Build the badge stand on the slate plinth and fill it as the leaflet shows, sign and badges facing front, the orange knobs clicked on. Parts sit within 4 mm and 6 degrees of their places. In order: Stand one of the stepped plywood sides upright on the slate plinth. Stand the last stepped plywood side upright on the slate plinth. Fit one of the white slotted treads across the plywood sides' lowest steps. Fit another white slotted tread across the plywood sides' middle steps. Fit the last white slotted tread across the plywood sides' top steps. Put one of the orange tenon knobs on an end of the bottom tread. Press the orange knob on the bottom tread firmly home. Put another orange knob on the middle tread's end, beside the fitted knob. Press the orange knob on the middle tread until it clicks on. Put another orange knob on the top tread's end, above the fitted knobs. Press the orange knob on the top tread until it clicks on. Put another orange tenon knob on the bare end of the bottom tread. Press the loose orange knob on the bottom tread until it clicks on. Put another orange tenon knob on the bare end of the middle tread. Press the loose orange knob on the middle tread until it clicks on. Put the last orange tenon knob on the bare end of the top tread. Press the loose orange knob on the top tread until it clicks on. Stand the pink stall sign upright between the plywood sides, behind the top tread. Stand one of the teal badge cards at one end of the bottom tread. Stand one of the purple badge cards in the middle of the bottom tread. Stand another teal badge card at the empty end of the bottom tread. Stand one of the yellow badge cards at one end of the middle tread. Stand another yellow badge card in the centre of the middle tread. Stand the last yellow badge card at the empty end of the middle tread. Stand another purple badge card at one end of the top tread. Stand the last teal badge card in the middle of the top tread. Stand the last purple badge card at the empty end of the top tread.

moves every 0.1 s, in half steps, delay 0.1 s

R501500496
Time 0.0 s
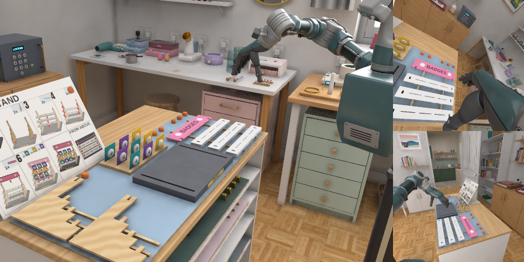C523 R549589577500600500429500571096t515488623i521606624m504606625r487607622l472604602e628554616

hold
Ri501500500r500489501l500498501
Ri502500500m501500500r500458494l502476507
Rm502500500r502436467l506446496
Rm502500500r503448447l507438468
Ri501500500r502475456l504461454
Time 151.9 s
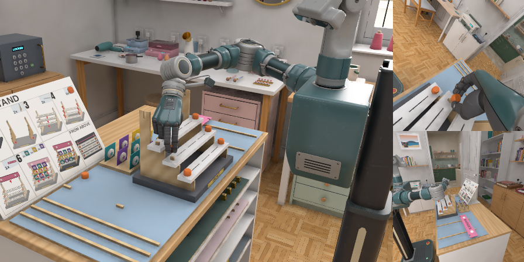C523 R489619485500600498488498401014t515532623i523560625m506562625r490543556l478541551e546569568

hold
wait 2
R502502498
R503504497
R503506497
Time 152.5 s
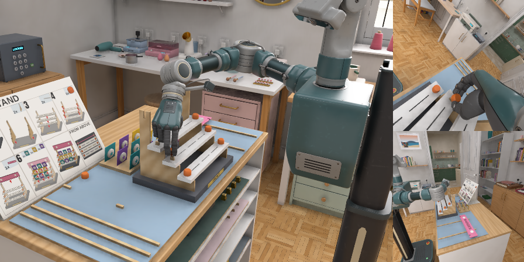C523 R489620485500600497488498401014t515532623i523560625m506562625r490543556l478541551e546570569

R503508497
R503508497
R503508497
R500508498
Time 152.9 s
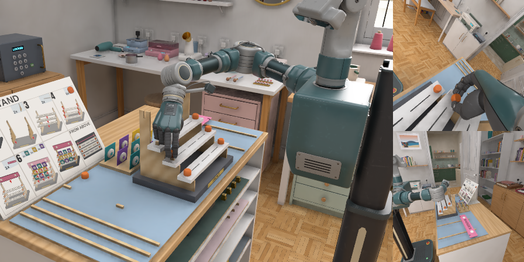C523 R490622484500600498488498401014t515532623i523560625m506562625r490543556l478541551e546571569

R500510498
R501510496
R501506496
hold
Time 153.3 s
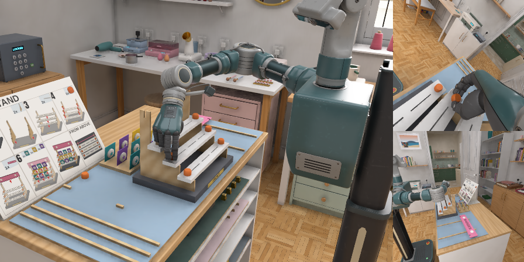C523 R490624484500600497488498401014t515532623i523560625m506562625r490543556l478541551e546572569

hold
Rt501513496i499494498m499493497
Rt500501500i500499500m500499500
Rt500499500i500501500m500501500
Rt500499500i500502500m501502500
Rt500499500i500502500m500502500
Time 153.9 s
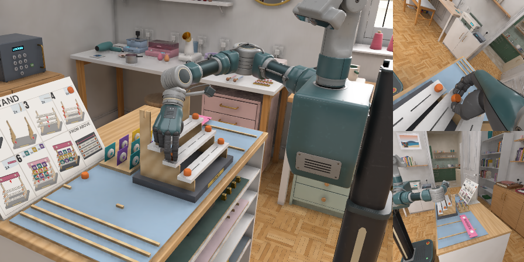C523 R490624484500600498488498401018t514529624i524562625m507564625r490543556l478541551e546572569

Rt500498500i500503500m500503500
Rt500494500i500507500m500506500r500500503l500500502
Rr500499504l500499503
Rr500498507l501498506
Rm500501500
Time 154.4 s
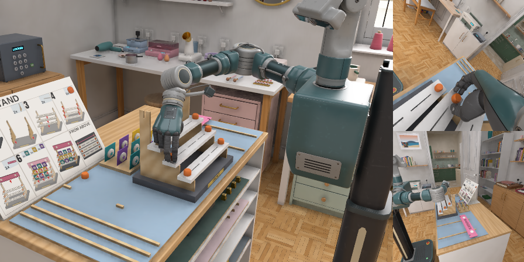C523 R490624484500600497488498401030t514524624i524569625m507570625r490542559l478541553e546572569

R502494498r500500503l500500503
R502484498r500500502l500500502
R499474494r500500502l500500502e499482496
R497472485
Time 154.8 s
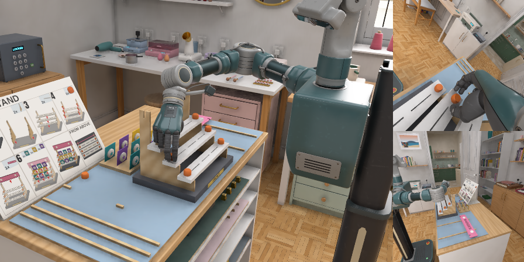C523 R490622485500600497487497401031t514523624i524569625m507570625r490541564l478540558e546570569

R497480477r500500502
R497490469
R496500472
R497506485500500502500
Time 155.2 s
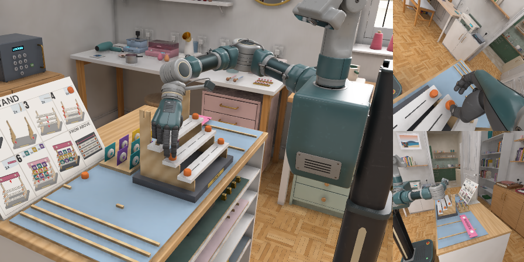C523 R489618480500600498488498401031t514523624i524569625m507570625r490541566l478540559e543568565

R499512494
R502514498r500499500
R502514498
R500514498t501500501
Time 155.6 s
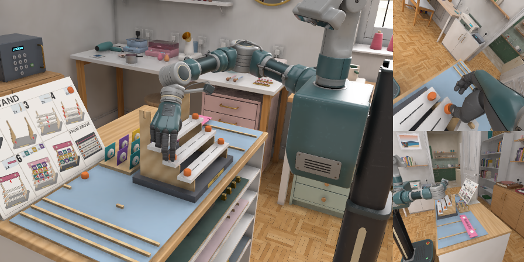C523 R489620479499600497488497401031t514524624i524569625m507570625r490540566l478540559e543569566

R501514496
hold
R502514498
hold
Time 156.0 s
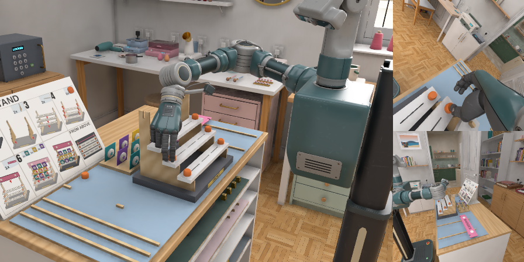C523 R488621479499600498487498401029t514525624i524569625m507570625r490540566l478540559e542569565

Rt502498501
R502510498
R503500497t502497501
R503490497
R503480497e504486501
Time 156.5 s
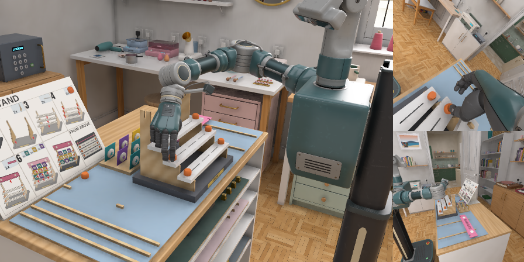C523 R489620479500600498488498401032t516523625i524569625m507570625r490540566l478540559e543569565

R497470495500502500500t500501500
R488462491502506500500t499501500
R473460485502514498500
R457466482502524498500
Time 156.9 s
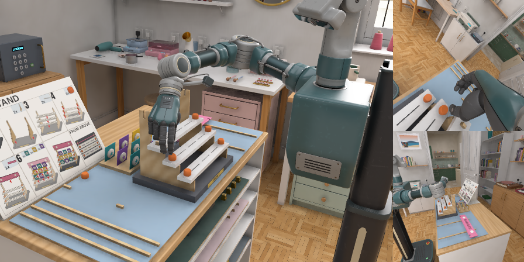C523 R485612478500600499482499402031t515523625i524569625m507570625r490540566l479540559e542563563

R443480481502530498500
R429496486502534498500
R419510496502536498500e474486461
R414520507502536500500e474496463
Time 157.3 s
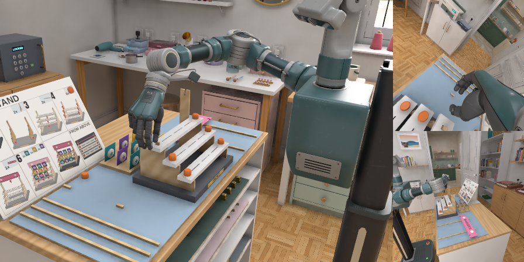C523 R470611475502600500459501409031t515524625i524569625m507570625r490540566l479540559e536559555

R416528516502536500500e475502466
R419534522502536500500
R420534529502536500500
R423536532502536500500
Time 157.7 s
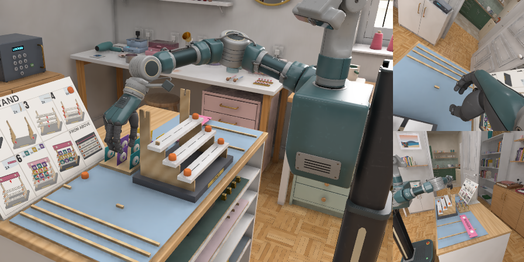C523 R452618480503600501436502423031t515524625i524569625m507570625r490540566l479540559e531561548

R428540535502536500500
R432544538502536502500e479518468
R432546538502538502500
R434548536502538502500
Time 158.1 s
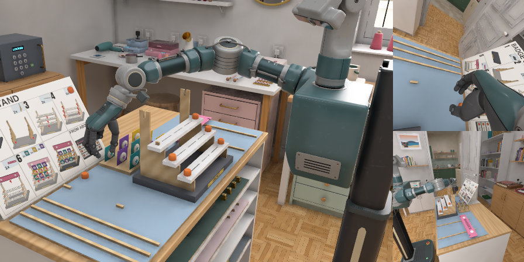C523 R436627488503600501417503444031t515524625i524569625m507570625r490540566l479540559e526565541

R436550537502534502500e474552461
R441550536502532502500e476568462
R454552529502526502500e481564465
R473552518502518502500
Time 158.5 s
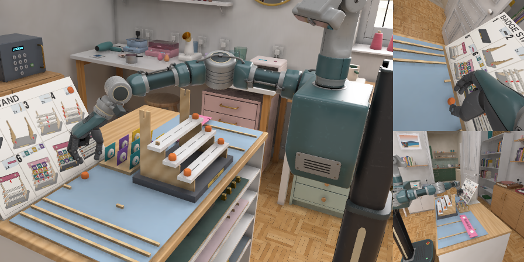C523 R423637496502600500406502465031t515524625i524569625m507570625r490540566l479540559e521577533

R488542509500510502500
R498532502
R502520500e499534496
R502508498502500500500
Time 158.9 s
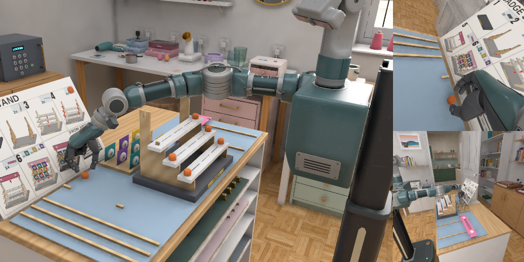C523 R421645497501600500405501469031t515524625i524569625m507570625r490540566l479540559e521583531

hold
hold
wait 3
R504498499
hold
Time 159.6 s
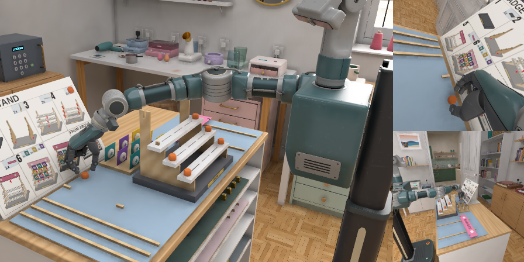C523 R421645497502600501405502469031t515524625i524569625m507570625r490540566l479540559e521584531

hold
hold
R502504500
R504510501
R504516499e502524498
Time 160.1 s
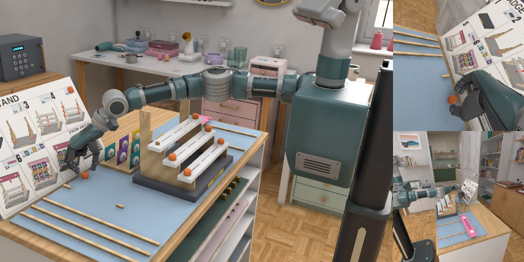C523 R421646497502600501405502469031t515524625i524569625m507570625r490540566l479540559e521584531

R504520499e499530496
R502518498e498524491
R502512498e501516494
hold
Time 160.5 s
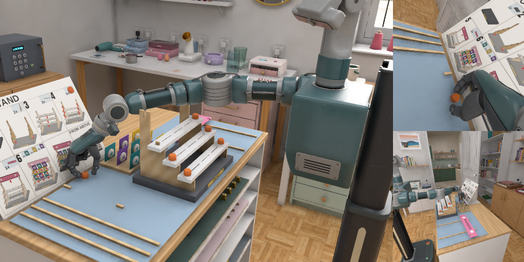C523 R421650497502600500405502469031t515524625i524569625m507570625r490540566l479540559e521589531

hold
hold
Rt500507499i500495500m500494500
Ri500490500m500489500
Rt500506500m500495500
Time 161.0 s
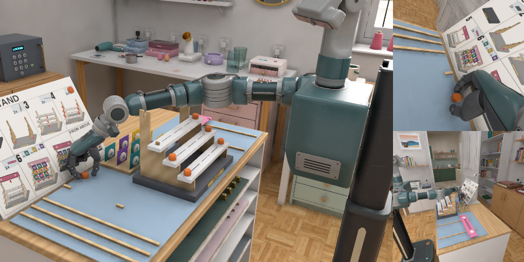C523 R421650497501600501405502469026t515527625i524567625m507567626r490540566l479540559e521589531

Rt500504500i500495500m500495500
Rt500506498m500497498
R502500498t502519493i498493497m499490496r500500498l500500498
Rt503525490i498489495m499488494r500500497
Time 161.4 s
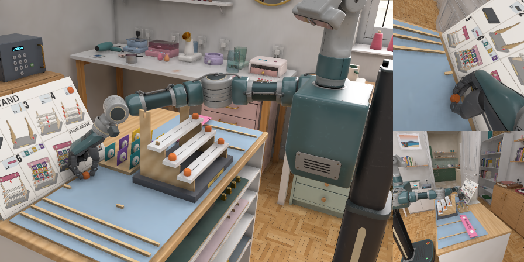C523 R421650497501600501405502469017t515530624i524562626m507562625r490540566l479540559e521589531

Rm499488495l501500497
Rt502524491i498487495m499487494r500500497
Rr500500497l501501498
Rt502525490i498486495m500487494l501501498
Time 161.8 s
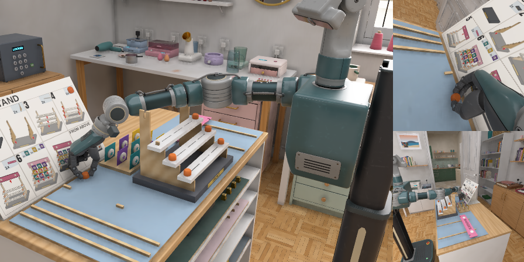C523 R421650497502600501405502469014t516532623i524562625m505561625r490540563l479540556e521589531

Rr500500497l500500498
Rt502526489i497485495l500500498
R502494498t502527489m500487494r500501497l500500498
R502484498l500501498
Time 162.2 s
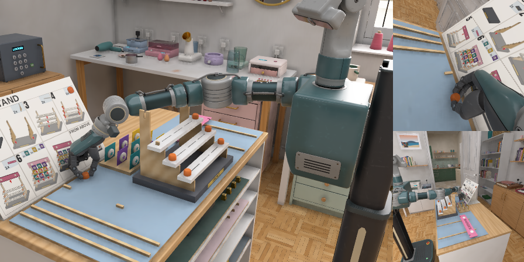C523 R421650497502600501405502469014t516532623i524562625m506561625r490540559l479540553e521589531

R505466497500502500500r500501498
R510448494498506500500t502526489r500501498l500501499e503484513
R521434488498514500500e506474526
R536428479498524500500t502525490i498486495m499487494r499501499l500501499
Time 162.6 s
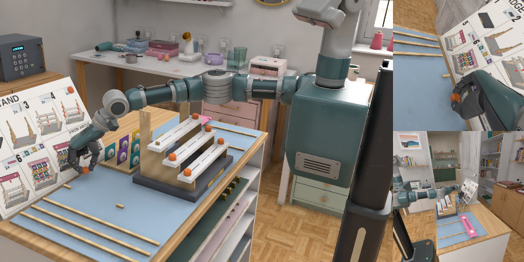C523 R422642496502600500404502472014t516532623i523562625m506561625r490541557l478541552e522584535

R545430473498532500500e509462531
R548440468498536500500
R549452466498536500500m500488494r500502499
R551460465500536500500
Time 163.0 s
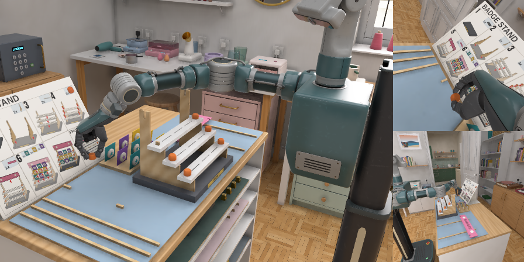C523 R432628491501600498400501496014t516532623i524562625m506561625r490542556l478542551e525575541

R552464463500538502500t501524490
R554468461500538502500e499464487
R554470461500536502500t501524491e498460481
R556474462500536500500e495472476
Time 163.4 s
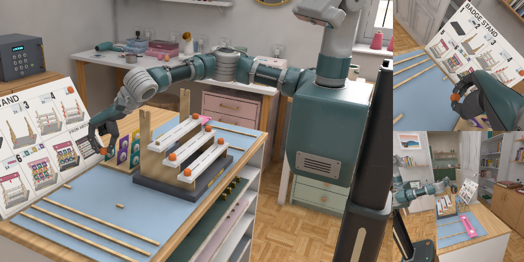C523 R443620483499600498403499524014t515532623i524562625m506561625r490543556l478542551e525567540

R558476462500536500500t502523491e491498477
R558478464500536502500e489506477
R559480466500538502500e490492471
R560482471500538500500
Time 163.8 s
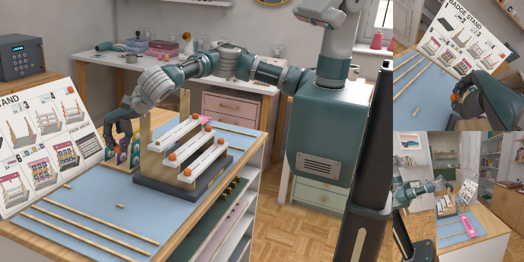C523 R455615476496600499413497549014t515532623i524561625m506561625r490543556l478542551e524565535

R561482477500536500500e496476472
R559484485500536502500e499474477
R561486495500536502500e500480484
R560488506498536502500e504472491
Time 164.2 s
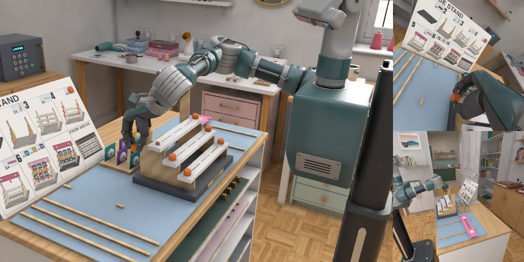C523 R468611472493600500430495571014t515532623i524561625m506561625r490543556l478542551e523560530

R556490515498538502500e509464496
R552490524498538500500e514460501
R546492533498536500500e517464508
R536492539498536502500e513480515
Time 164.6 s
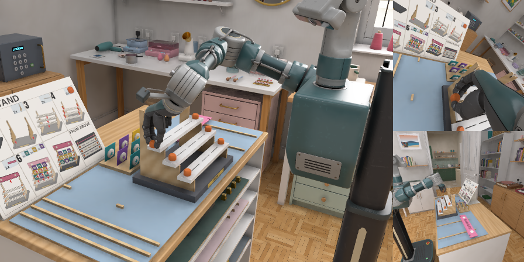C523 R479609477492600501452495588014t515532623i524561625m506561625r490543556l478542551e526551531

R520492539498538502500
R504492538498538502500
R492492533500534500500
R484494527500530500500
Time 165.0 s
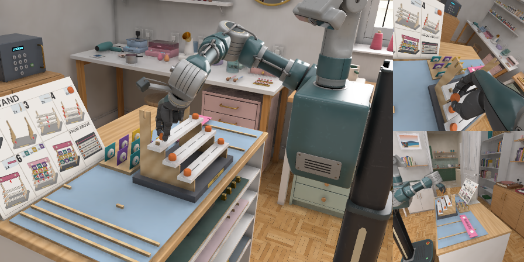C523 R482607485490599502478496598014t515532623i524561625m506561625r490543556l478542551e527551533

R481500520500524502500
R483510512500516502500
R490518506500510500500
R498522500
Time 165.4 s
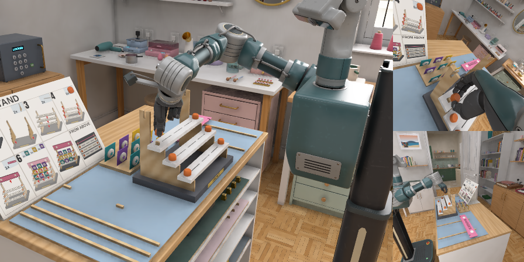C523 R478608490490599503494497600014t515532623i524561625m506561625r490543556l478542551e526554533

R500516498
hold
R502502498
R502500498
